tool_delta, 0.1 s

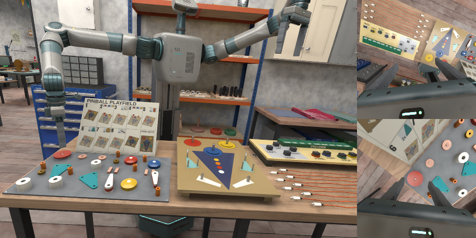R -499 372 733, 1 100 0, 56 0 -83, 82. L 481 -82 838, 0 100 0, -87 0 -49, 128. Base. Camera 452, 2 30 95, 100 -7 0

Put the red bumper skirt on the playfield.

R492496527500499500500 L500500500500500500500 B500500500
